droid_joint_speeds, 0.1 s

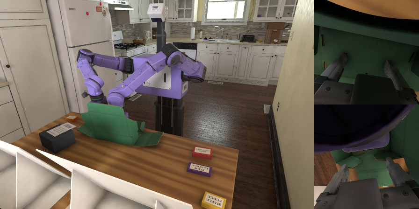R joints 114 37 63 97 -40 -94 -17, 498 -153 76, -7 -1 -100, 99 13 -7, 94. L joints 125 -13 36 79 -13 -61 75, 498 -40 15, 1 0 -100, 14 -99 0, 94. Torso joints 729. Base. Camera 1225 524 582, -83 -39 -41, -42 91 -1

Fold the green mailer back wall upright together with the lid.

[0.00, -0.01, 0.01, -0.01, -0.06, 0.05, -0.02, 0.00, 0.00, 0.00, 0.00, 0.01, 0.00, 0.00, 0.00, 0.00, 0.000, 0.000, 0.000, 0.00]
